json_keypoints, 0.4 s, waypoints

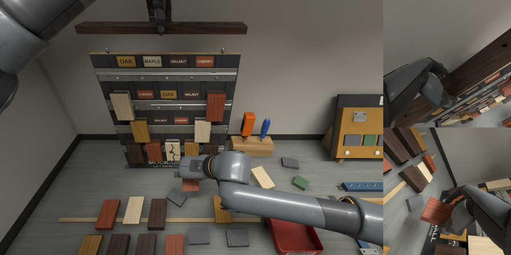R 505 4 163, 53 0 -85, 12 99 8, 32, tips 16 13 123, 26 78 125, 6 44 64, -13 42 56. L 661 73 579, 0 0 -100, -100 0 0, 52, tips 17 -11 123, 27 -80 125, 6 -80 125, -16 -80 121. Base. Head 0 40. Camera 136 0 677, 77 0 -64, 0 -100 0
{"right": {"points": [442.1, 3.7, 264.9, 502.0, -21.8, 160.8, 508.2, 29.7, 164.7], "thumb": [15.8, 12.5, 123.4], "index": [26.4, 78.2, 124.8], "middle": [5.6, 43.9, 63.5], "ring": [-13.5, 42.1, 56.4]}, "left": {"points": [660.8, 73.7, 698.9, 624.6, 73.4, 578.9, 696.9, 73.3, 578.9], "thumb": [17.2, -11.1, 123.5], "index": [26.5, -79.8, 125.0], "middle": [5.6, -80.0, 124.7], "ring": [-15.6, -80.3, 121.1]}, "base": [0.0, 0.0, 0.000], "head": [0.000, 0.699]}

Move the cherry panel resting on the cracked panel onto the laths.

{"right": {"points": [468.8, -16.0, 216.0, 471.4, -33.3, 95.9, 476.9, 3.3, 96.4], "thumb": [19.1, 33.6, 120.4], "index": [24.4, 58.2, 120.8], "middle": [5.6, 44.0, 63.4], "ring": [-13.4, 42.1, 56.3]}, "left": {"points": [660.5, 73.6, 700.0, 631.9, 73.3, 580.0, 689.1, 73.2, 580.0], "thumb": [18.2, -38.2, 118.5], "index": [27.5, -64.6, 122.9], "middle": [4.6, -70.8, 122.6], "ring": [-18.6, -77.2, 121.2]}, "base": [-0.1, 0.0, 0.000]}
